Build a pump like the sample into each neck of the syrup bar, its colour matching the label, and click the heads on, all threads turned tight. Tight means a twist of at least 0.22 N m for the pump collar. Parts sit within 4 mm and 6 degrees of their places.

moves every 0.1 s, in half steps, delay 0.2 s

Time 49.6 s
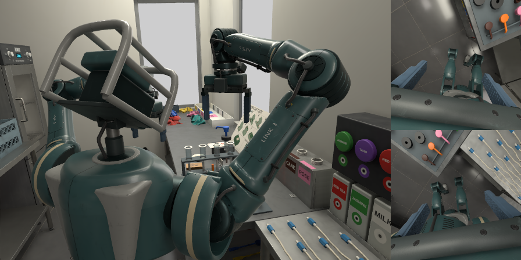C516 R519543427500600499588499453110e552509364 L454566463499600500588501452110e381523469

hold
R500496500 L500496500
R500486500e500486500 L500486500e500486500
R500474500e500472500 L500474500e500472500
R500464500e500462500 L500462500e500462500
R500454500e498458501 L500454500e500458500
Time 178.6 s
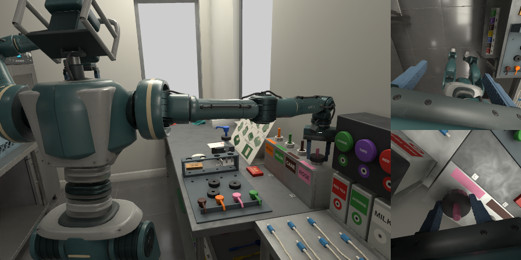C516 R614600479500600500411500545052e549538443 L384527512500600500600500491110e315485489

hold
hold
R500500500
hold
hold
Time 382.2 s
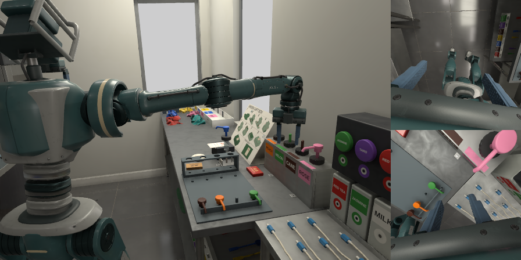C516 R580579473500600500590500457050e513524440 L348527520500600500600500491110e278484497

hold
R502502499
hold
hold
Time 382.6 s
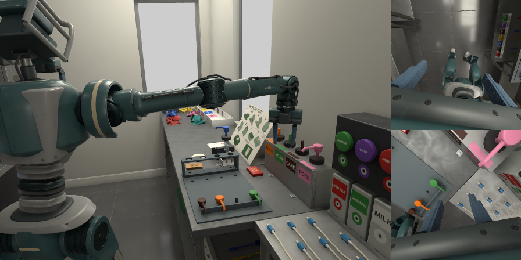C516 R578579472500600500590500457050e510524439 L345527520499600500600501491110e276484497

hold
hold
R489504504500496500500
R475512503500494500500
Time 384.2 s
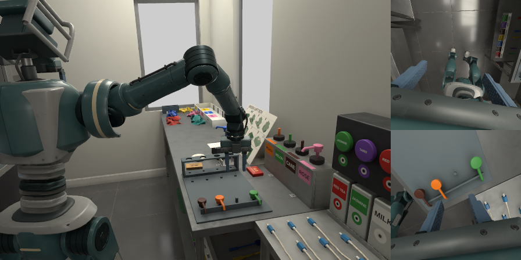C516 R529606473501600500600499494050e502503422 L345527520499600500600501491110e276484497

R403554502498478501500
R418548503501480502500
R439546501501484502500
R466542500
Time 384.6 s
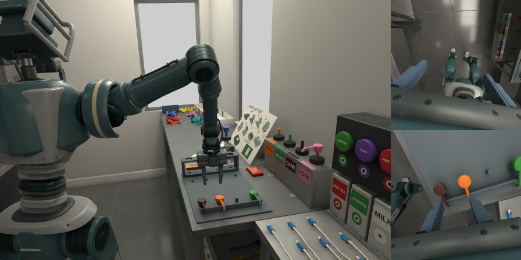C516 R507618473500600500599500511050e503503428 L345527520499600500600501491110e276484497

R485536501
R496520501
R500506500
hold
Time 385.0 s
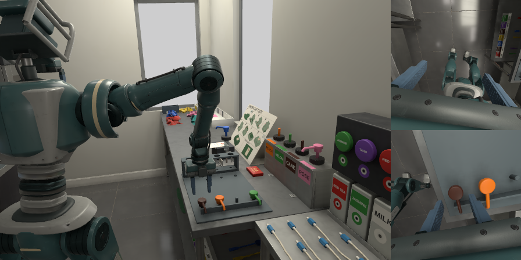C516 R498627473500600500598500518050e506510432 L345527520499600500600501491110e276484497

hold
hold
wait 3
R501512502
R501526504
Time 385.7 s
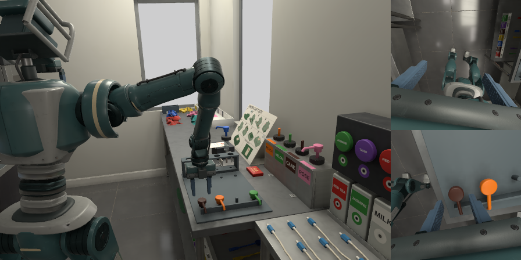C516 R498628473499600500598501518050e507511432 L345527520499600500600501491110e276484497

R501534502
R500534500
R500530500
R500524500
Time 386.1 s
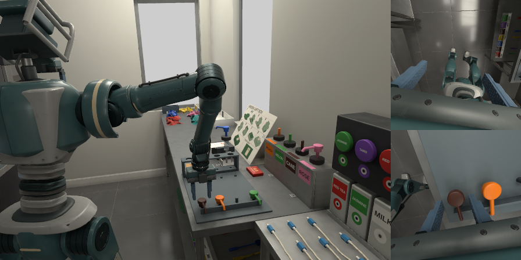C516 R498633473499600500598501518050e508515433 L345527520499600500600501491110e276484497

R500514500
hold
hold
hold
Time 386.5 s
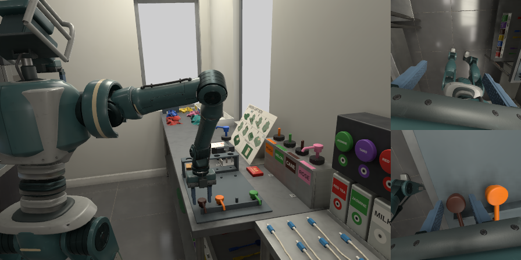C516 R498638473499600500598501518050e509519435 L345527520499600500600501491110e276484497

R500500500500500500480
hold
hold
hold
hold
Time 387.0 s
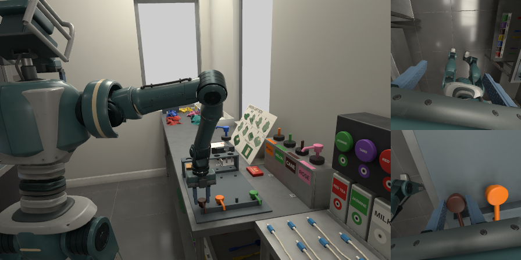C516 R498638473499600500598501518035e509519435 L345527520499600500600501491110e276484497

hold
R502488499500500500496
R504468499
R514454497500506500500
R532450495499518498500
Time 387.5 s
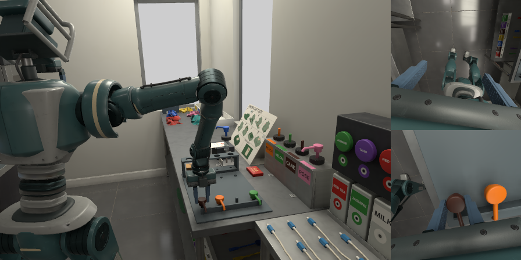C516 R498636473499600500598501518034e509519434 L345527520499600500600501491110e276484497

R553444489500532500500
R577440482500542500500
R590436479500548500500
R592434479500550500500
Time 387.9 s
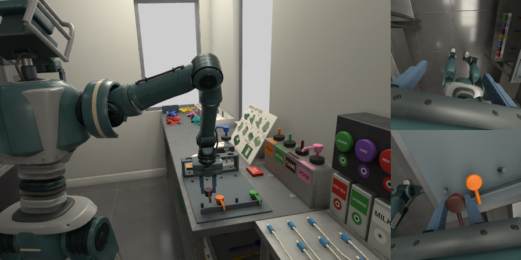C516 R507624471500600500600500500034e506508431 L345527520499600500600501491110e276484497

R595432480500554500500
R592434479501552502500
R594434478500552500500
R595432480500552500500
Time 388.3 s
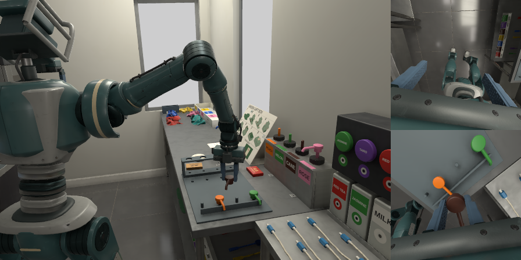C516 R528609467500600500592500462034e501500425 L345527520499600500600501491110e276484497

R595432480500552500500
R592436479500552500500
R592436479500552500500
R595432480499552498500
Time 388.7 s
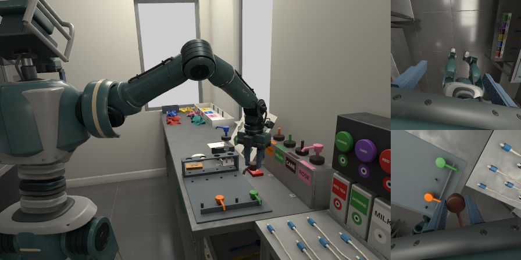C516 R549594462499600500570501429034e500499422 L345527520499600500600501491110e276484497

R590436479499550498500
R589440480499548498500
R577446482500542500500
R556462485500530500500
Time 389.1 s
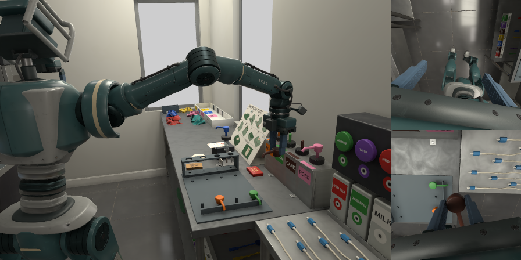C516 R569580458500600500538501407034e503504426 L345527520499600500600500491110e276484497

R536476489497520499500
hold
hold
hold
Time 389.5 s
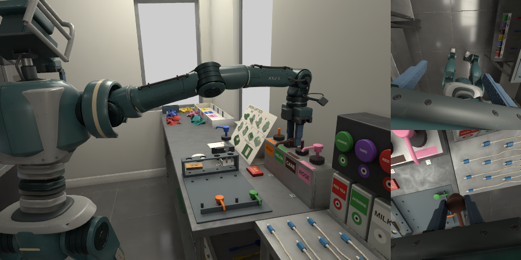C516 R580572455499600500518500402034e508514435 L345527520499600500600501491110e276484497

hold
B506497500
B516491500
R503502503 B529485500
B539480499
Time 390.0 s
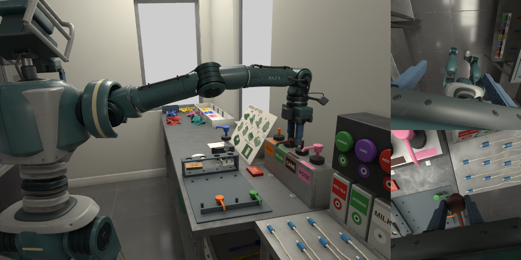C516 R580572456500600500518500402034e508514436 L346527520500600500600500491110e276484497

B547475499
B551473499
B554472499
B552473499
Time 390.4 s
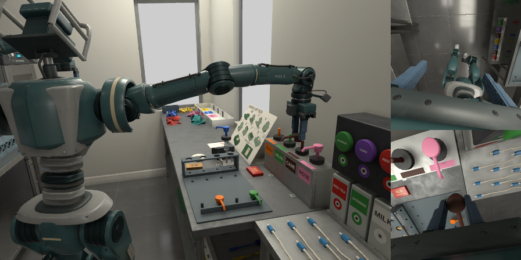C516 R591572471500600500518500402034e518514451 L356527536500600500600500491110e286484513

B547476499
B540480500
R497498497502500499500 B531484500
R497498499 B520489500
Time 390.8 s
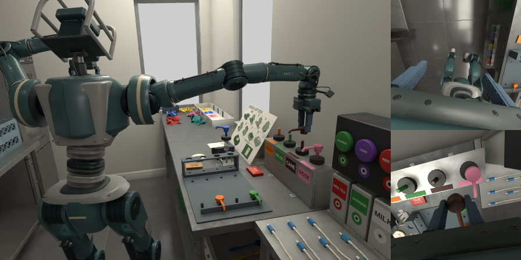C516 R605573492500600499518499402034e532514473 L370528558499600500600501490110e300484535

hold
hold
hold
hold
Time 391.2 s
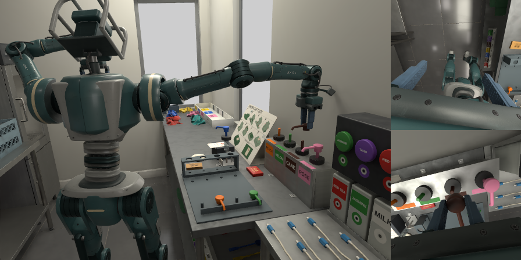C516 R611573502500600500518500402034e538514482 L376528567499600499600501490110e306484544

hold
hold
hold
hold
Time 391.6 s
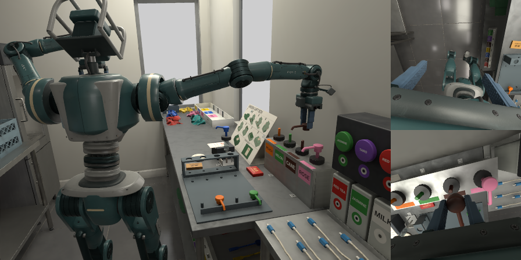C516 R610572501500600500518500402034e538514481 L376527566499600500600501490110e306484543

hold
hold
R498514507500500500490
R497530514
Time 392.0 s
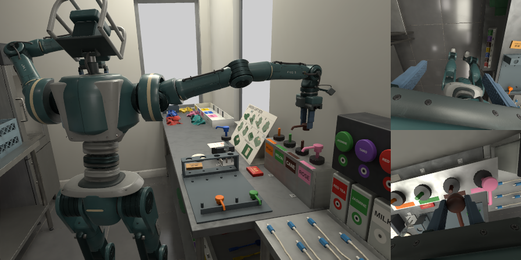C516 R610572501500600500518500402034e538514481 L376527566499600500600501490110e306484543

R495540517
R497540514
R497534510
R500528504500500500504
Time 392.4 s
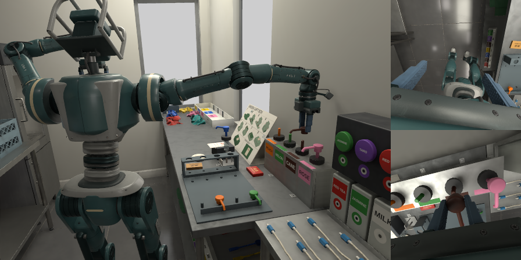C516 R610578503500600500518500402033e538515481 L376527566499600500600501490110e306484543

hold
R500504500
hold
R500500500
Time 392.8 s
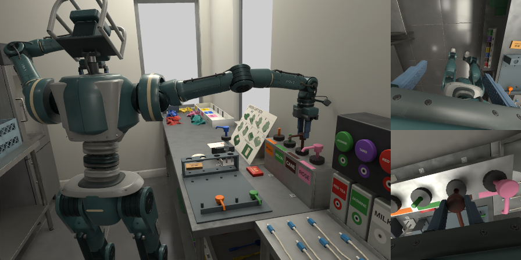C516 R609584505500600500518500402033e539518482 L376527566499600500600501490110e306484543

hold
hold
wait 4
R497500499
hold
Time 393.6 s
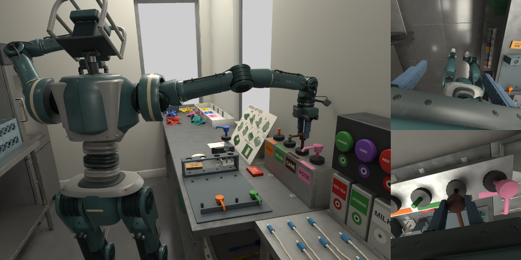C516 R609584505500600500518500402033e539518481 L376527566499600500600501490110e306484543

hold
hold
R503502501
R503506501
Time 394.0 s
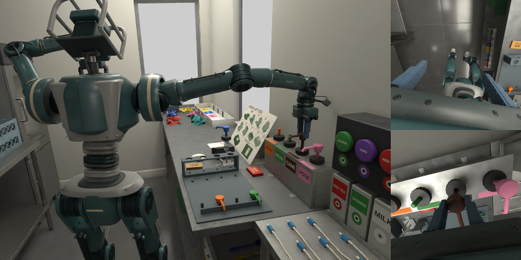C516 R609584504500600500518500402033e539517481 L376527566499600500600501490110e306484543

R502510499
R500510500
R500510500
R500510500
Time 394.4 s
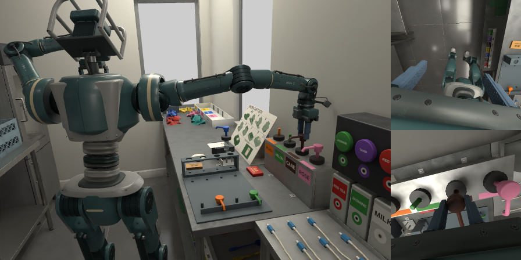C516 R609585504500600500518500402033e539519482 L376527566499600500600501490110e306484543

R500510500
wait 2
R500514500
R500520500
R499524503
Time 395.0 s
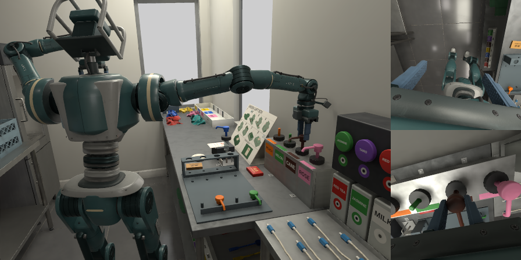C516 R609586504500600500517500402033e539519482 L375527566500600500600500490110e306484543

R499530503
R501534502
R499538503
R499544503
